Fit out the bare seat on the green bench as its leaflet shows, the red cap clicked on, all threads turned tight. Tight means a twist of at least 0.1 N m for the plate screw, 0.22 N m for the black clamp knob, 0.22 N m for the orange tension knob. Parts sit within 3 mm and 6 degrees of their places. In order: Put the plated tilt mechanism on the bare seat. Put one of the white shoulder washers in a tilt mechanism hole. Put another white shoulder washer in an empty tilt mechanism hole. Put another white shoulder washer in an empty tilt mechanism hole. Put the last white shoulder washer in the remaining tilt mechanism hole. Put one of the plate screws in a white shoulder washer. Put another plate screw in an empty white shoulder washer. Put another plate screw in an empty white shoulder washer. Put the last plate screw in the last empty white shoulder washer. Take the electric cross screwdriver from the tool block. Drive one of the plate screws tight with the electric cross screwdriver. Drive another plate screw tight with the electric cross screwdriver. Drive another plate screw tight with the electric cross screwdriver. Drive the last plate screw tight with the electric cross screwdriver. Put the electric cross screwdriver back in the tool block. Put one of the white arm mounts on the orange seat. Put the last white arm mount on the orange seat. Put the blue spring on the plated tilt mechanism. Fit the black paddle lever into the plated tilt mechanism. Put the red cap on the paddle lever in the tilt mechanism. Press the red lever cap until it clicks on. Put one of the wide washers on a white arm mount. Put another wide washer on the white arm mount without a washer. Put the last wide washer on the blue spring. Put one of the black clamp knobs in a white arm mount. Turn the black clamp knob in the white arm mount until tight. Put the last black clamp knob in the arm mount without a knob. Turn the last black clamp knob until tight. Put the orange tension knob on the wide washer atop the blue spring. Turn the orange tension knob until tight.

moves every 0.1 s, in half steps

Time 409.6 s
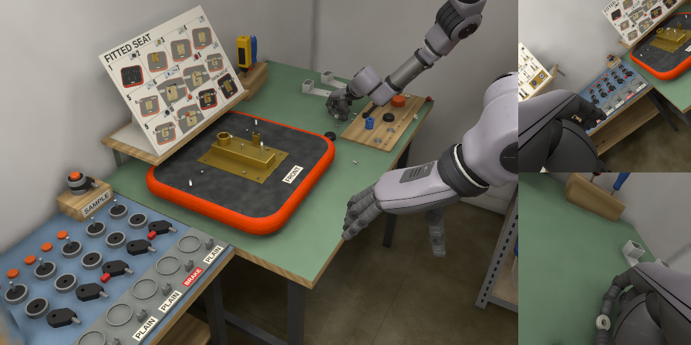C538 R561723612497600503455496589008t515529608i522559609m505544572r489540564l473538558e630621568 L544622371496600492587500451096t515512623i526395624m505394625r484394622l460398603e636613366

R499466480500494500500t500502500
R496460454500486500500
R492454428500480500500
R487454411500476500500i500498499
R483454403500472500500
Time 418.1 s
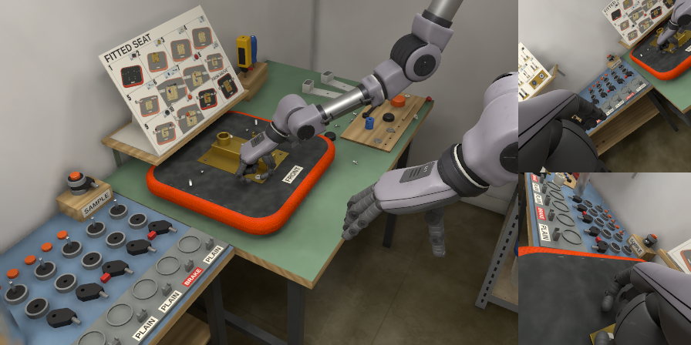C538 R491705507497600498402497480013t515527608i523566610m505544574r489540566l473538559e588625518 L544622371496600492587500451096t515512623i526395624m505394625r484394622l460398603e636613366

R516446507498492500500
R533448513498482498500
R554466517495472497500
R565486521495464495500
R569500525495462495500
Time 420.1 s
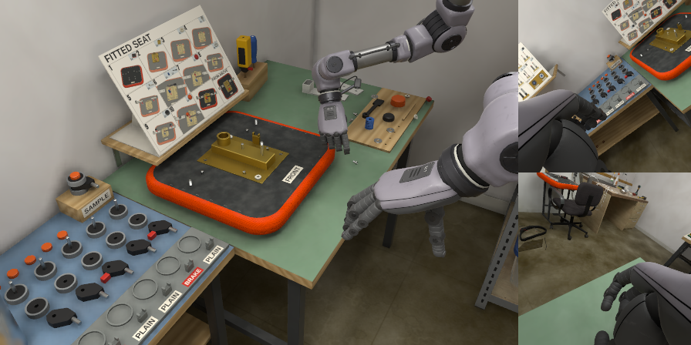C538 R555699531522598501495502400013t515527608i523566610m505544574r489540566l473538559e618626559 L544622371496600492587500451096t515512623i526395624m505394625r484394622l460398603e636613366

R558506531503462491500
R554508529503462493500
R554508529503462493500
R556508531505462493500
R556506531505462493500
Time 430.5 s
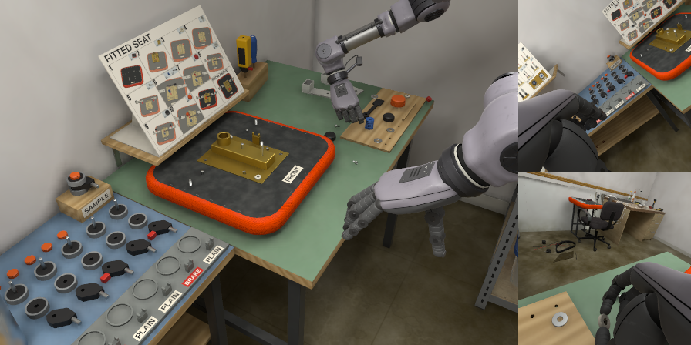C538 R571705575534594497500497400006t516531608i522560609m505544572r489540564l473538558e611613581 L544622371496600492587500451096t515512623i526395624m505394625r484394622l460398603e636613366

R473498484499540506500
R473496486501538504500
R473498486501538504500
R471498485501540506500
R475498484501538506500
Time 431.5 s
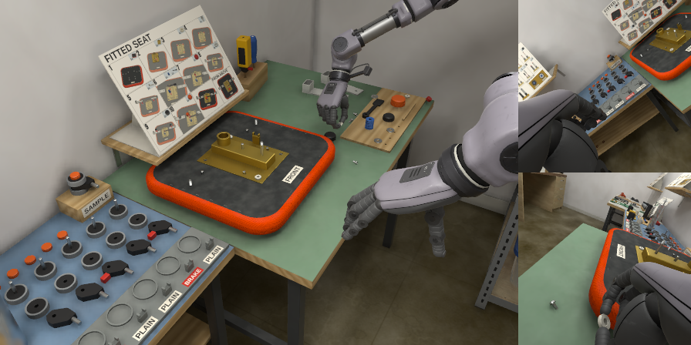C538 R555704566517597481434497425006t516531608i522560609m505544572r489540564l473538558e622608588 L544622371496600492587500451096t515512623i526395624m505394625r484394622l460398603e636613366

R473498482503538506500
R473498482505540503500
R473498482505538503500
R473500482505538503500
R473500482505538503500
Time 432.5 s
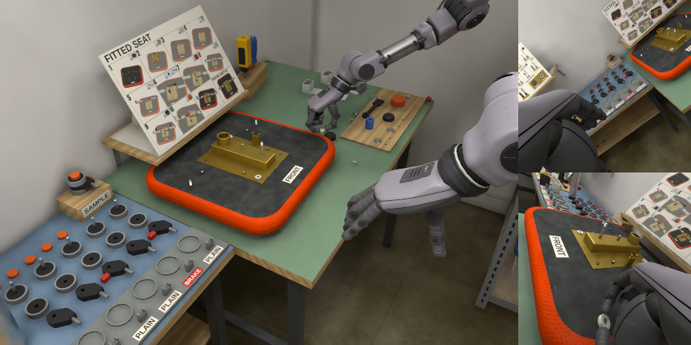C538 R541703558500598482402496480006t516531608i522560609m505544572r489540564l473538558e635617574 L544622371496600492587500451096t515512623i526395624m505394625r484394622l460398603e636613366

hold
hold
R488500492502516500500
R477500484504532499500
R472500478504538501500
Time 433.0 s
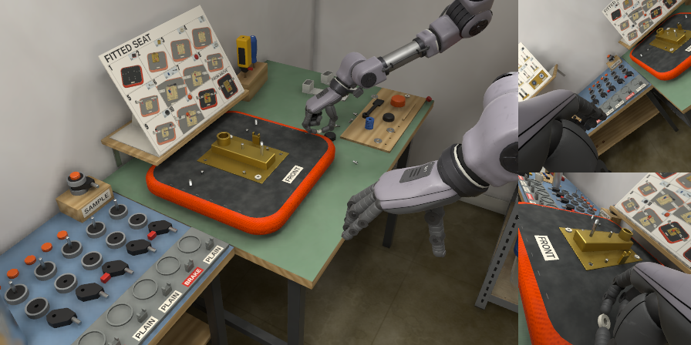C538 R538703556498599484400497495006t516531608i522560609m505544572r489540564l473538558e636620568 L544622371496600492587500451096t515512623i526395624m505394625r484394622l460398603e636613366

R470498481506540501500
R468498481506540501500
R468500479506540499500
R470500481506540499500
R470500481506540499500
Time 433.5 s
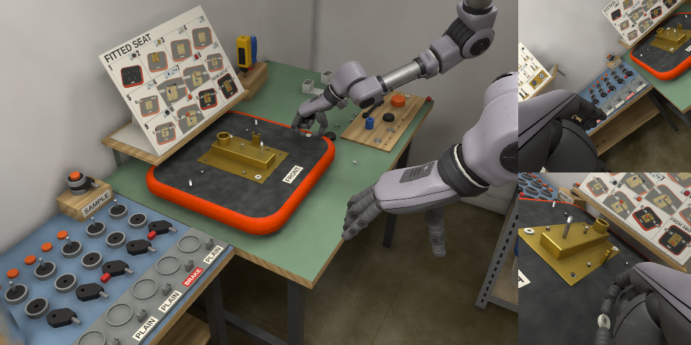C538 R529702551494599490405497531006t516531608i522560609m505544572r489540564l473538558e633627552 L544622371496600492587500451096t515512623i526395624m505394625r484394622l460398603e636613366

R470500481506538499500
R470500481506538499500
R468500481506538497500
R470500481504538497500
R470500481504538497500
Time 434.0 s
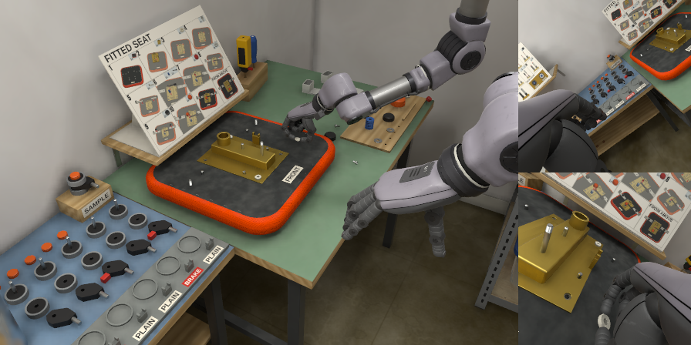C538 R521703547493600496422497562006t516531608i522560609m505544572r489540564l473538558e623631538 L544622371496600492587500451096t515512623i526395624m505394625r484394622l460398603e636613366

R470502481506540497500
R468502481506540497500
R468502481503538495500
R473502484503534495500
R478502488504528497500
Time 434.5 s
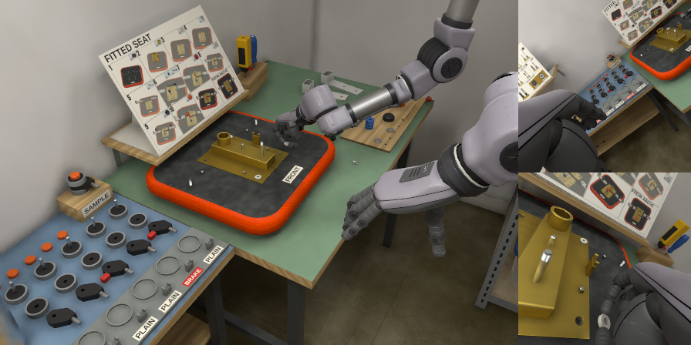C538 R514703542496600502447496585006t516531608i522560609m505544572r489540564l473538558e608631526 L544622371496600492587500451096t515512623i526395624m505394625r484394622l460398603e636613366

R484504491502522498500
R491504493500512498500
R495504497500506498500
R498504498500504498500
hold
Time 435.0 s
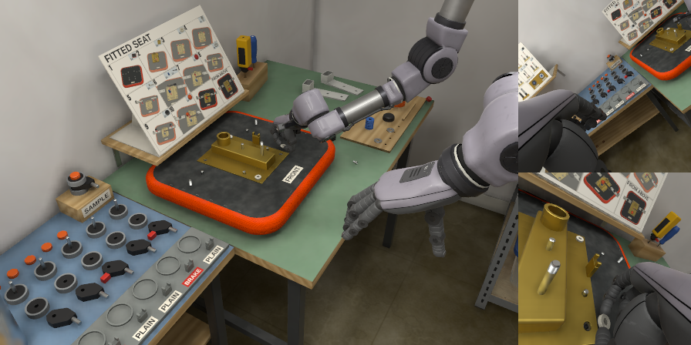C538 R512704541498600502456497590006t516531608i522560609m505544572r489540564l473538558e601630523 L544622371496600492587500451096t515512623i526395624m505394625r484394622l460398603e636613366

hold
hold
R493510495
R486522490
R488522492
R495516497
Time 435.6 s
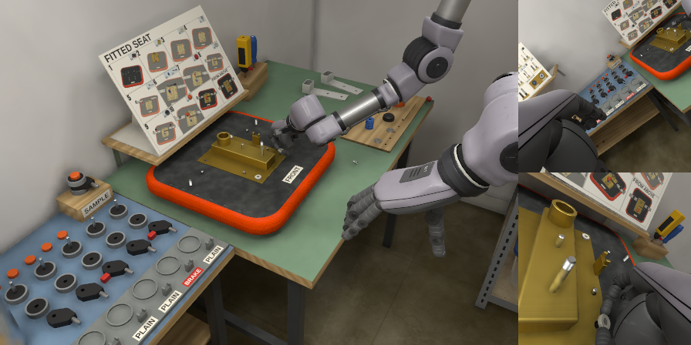C538 R510708539498600502456497590006t516531608i522560609m505544572r489540564l473538558e597629522 L544622371496600492587500451096t515512623i526395624m505394625r484394622l460398603e636613366

hold
hold
hold
hold
Rt499500500i500499500
Rt500499500i500501500
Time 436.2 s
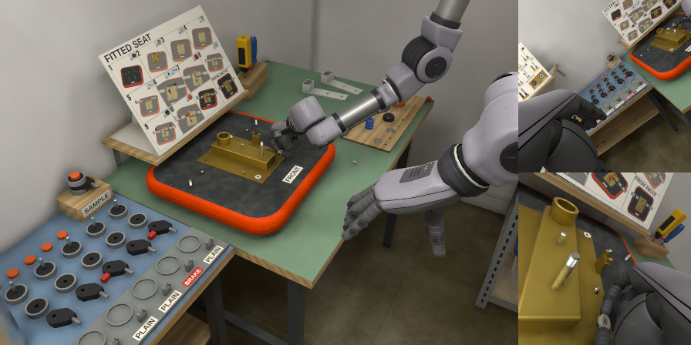C538 R510708539498600502456497590006t516531608i522560609m505544572r489540564l473538558e597628522 L544622371496600492587500451096t515512623i526395624m505394625r484394622l460398603e636613366

hold
Rt500498500i500502500
Rt500498500i500502500
Rt500497500i500505500m500500501r500500501
Rl500500501
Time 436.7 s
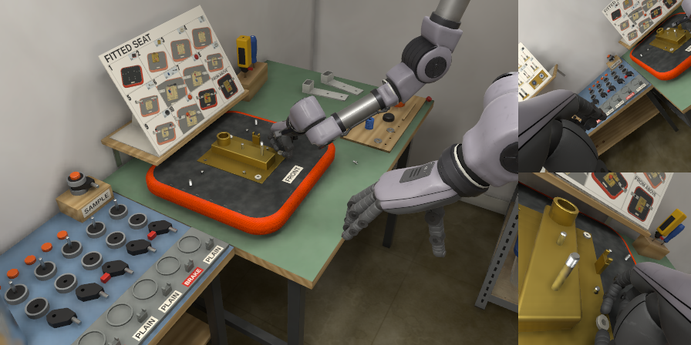C538 R510708539498600502456497590010t515528608i522563609m505544572r489540564l473538558e597628522 L544622371496600492587500451096t515512623i526395624m505394625r484394622l460398603e636613366

Rm500500502r500500502
hold
hold
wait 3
R493500497
R485500495
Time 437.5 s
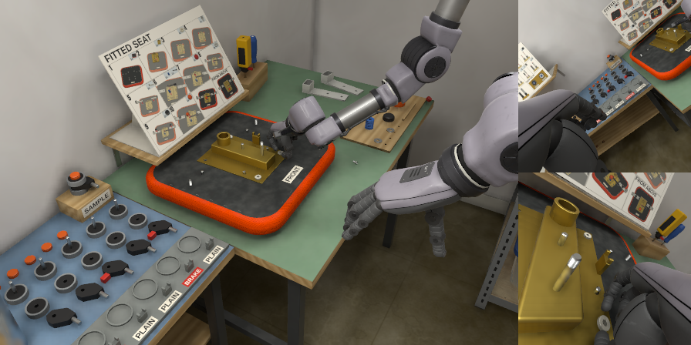C538 R509709539498600502456497590013t516527608i523566609m505544574r489540566l473538559e596628522 L544622371496600492587500451096t515512623i526395624m505394625r484394622l460398603e636613366

R479500496
R480498499
R483500505
R483500505i500502501
R487500504
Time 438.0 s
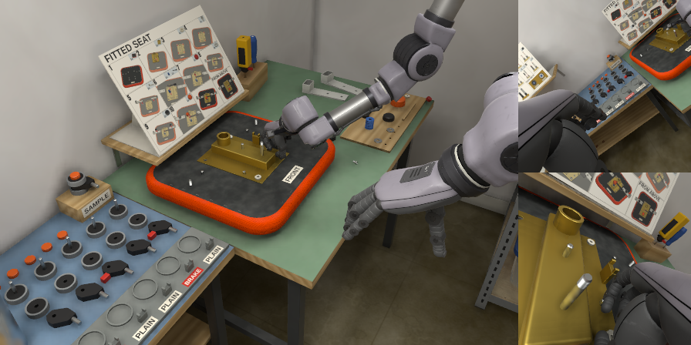C538 R504708540498600503456497590011t516527608i522563608m505544574r489540566l473538559e591626521 L544622371496600492587500451096t515512623i526395624m505394625r484394622l460398603e636613366

R495502505i500505503
R503504508500500500500
R508504509i501506503
Ri501507504
R505506503
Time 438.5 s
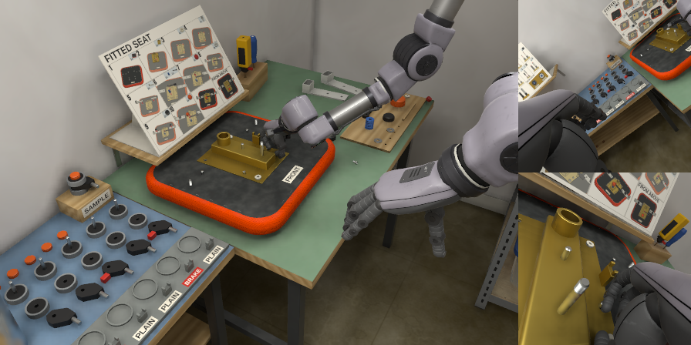C538 R504708541497600503456496590012t516527608i522564608m505544574r489540566l473538559e591627522 L544622370496600492587500451096t515512623i526395624m505394625r484394622l460398603e636613366

R502506500i501507504
R500506498i501508504
hold
hold
Ri501509504
R502506498i501509505
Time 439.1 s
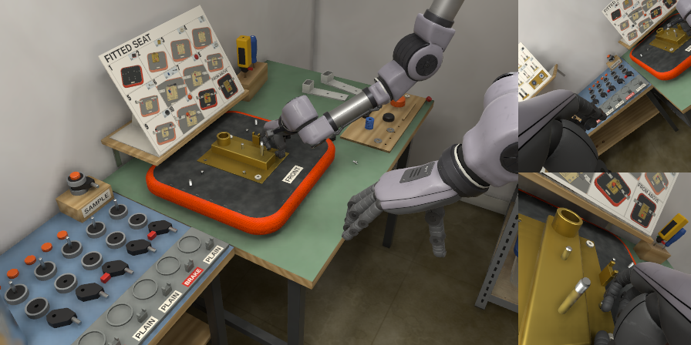C538 R504708540497600503456496590012t516527608i523565608m505544574r489540566l473538559e591627522 L544622371496600492587500451096t515512623i526395624m505394625r484394622l460398603e636613366

R515506491
R528508487i501509505
R529510491
R515504495i500501500
R510504496i500497499
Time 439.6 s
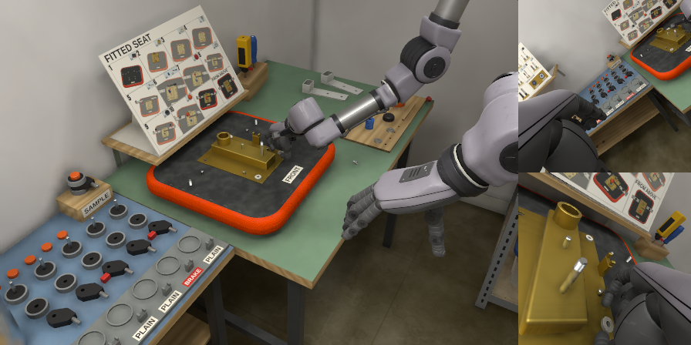C538 R508708538497600503456496590017t515526608i523573613m505544574r489540566l473538559e596628521 L544622371496600492587500451096t515512623i526395624m505394625r484394622l460398603e636613366

R510504496i500495498
R508502497i500494498
hold
R496500501i500497499
R492500503i500499499
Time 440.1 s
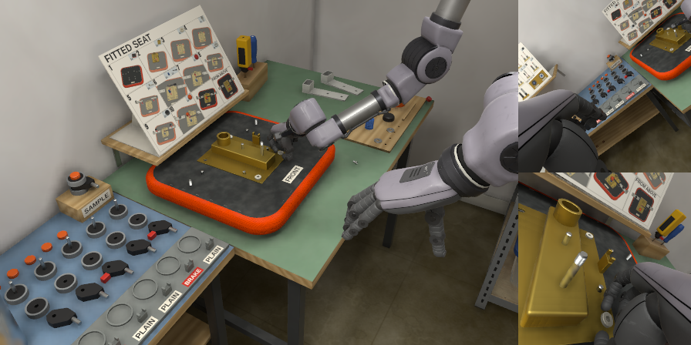C538 R509709538498600502456497590013t516527608i523566610m505544574r489540566l473538559e596628521 L544622371496600492587500451096t515512623i526395624m505394625r484394622l460398603e636613366

hold
hold
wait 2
R498500502
R490500504
R481500505
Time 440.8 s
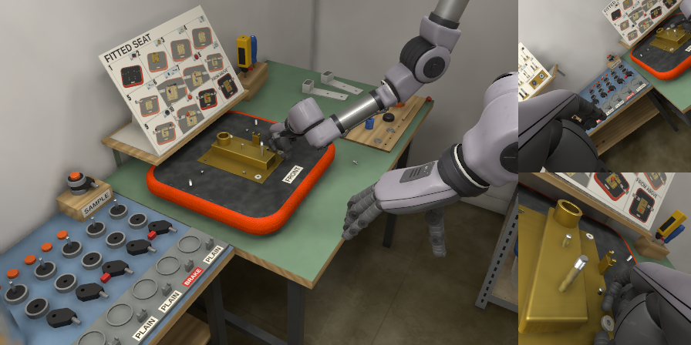C538 R508709538498600502456497590013t516527608i523566609m505544574r489540566l473538559e595628521 L544622371496600492587500451096t515512623i526395624m505394625r484394622l460398603e636613366

R477498506
R481500507
R489502504
R497502505i500504502
R503504506i500504503
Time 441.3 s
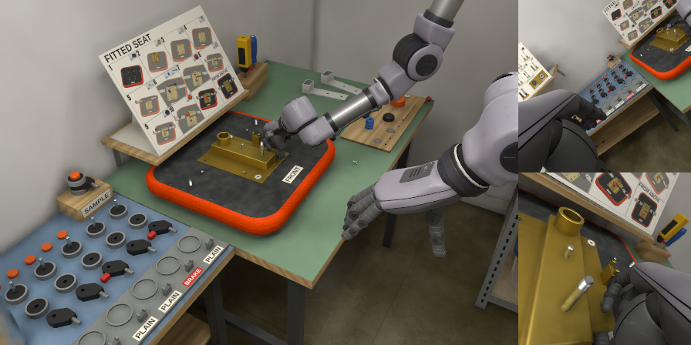C538 R504708540497600503456496590012t516527608i522563608m505544574r489540566l473538559e591627521 L544622371496600492587500451096t515512623i526395624m505394625r484394622l460398603e636613366

R505504507i500505503
R505504507
Ri501506503
R502506500
R499506496i501507504
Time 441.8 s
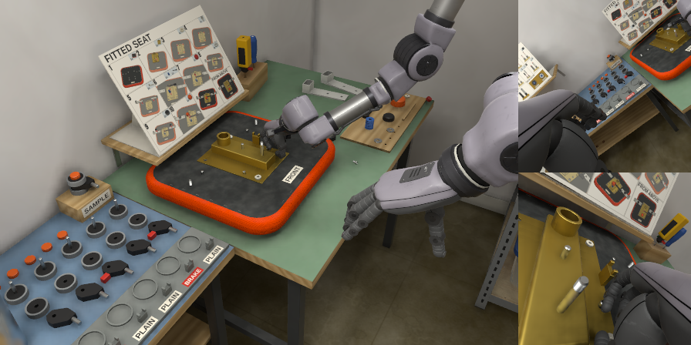C538 R505708541497600503456496590012t516527608i522564608m505544574r489540566l473538559e591627522 L544622371496600492587500451096t515512623i526395624m505394625r484394622l460398603e636613366

hold
R499506496i501507504
Ri501508504
hold
R500504498
R506492499i501508504
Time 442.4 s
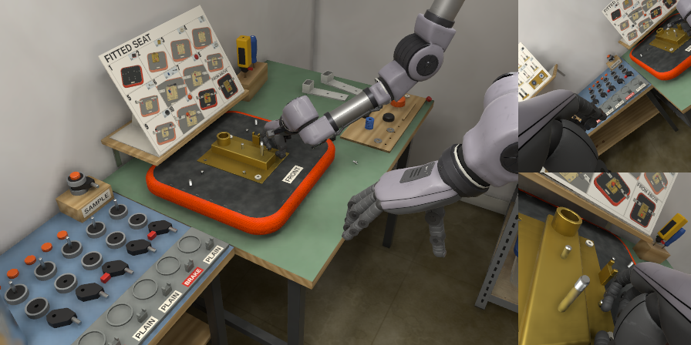C538 R505708540497600503456496590013t516527608i523565609m505544574r489540566l473538559e591627522 L544622371496600492587500451096t515512623i526395624m505394625r484394622l460398603e636613366

R514480500
R523476504
R527482503i500496498
R518490501i500494497
hold
